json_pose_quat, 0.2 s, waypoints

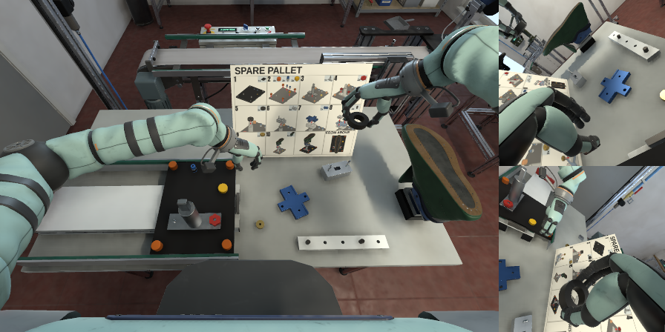R 459 -252 281, 0 0 -100, 50 87 0, 38, tips 13 13 104, 18 63 105, 3 64 105. L 422 5 133, -1 0 -100, -21 98 0, 22, tips 13 -20 105, 17 -55 105, 3 -55 105. Base. Head 0 54. Camera 94 -1 654, 54 0 -84, 0 -100 0
{"right": {"position": [0.459, -0.252, 0.281], "rotation": [0.000, 0.257, 0.966, -0.001], "gripper": 0.038, "thumb": [0.013, 0.013, 0.104], "index": [0.018, 0.063, 0.105], "middle": [0.003, 0.064, 0.105]}, "left": {"position": [0.422, 0.005, 0.133], "rotation": [0.004, 0.105, -0.994, 0.000], "gripper": 0.022, "thumb": [0.013, -0.020, 0.105], "index": [0.017, -0.055, 0.105], "middle": [0.003, -0.055, 0.105]}, "base": [0.000, 0.000, 0.000], "head": [0.001, 0.948]}

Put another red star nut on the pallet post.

{"right": {"position": [0.459, -0.252, 0.282], "gripper": 0.024, "thumb": [0.014, 0.030, 0.101], "index": [0.017, 0.053, 0.103], "middle": [0.004, 0.057, 0.103]}, "left": {"position": [0.422, 0.003, 0.102], "rotation": [0.001, 0.096, -0.995, -0.001], "gripper": 0.013, "thumb": [0.013, -0.025, 0.105], "index": [0.017, -0.050, 0.105], "middle": [0.003, -0.050, 0.105]}}
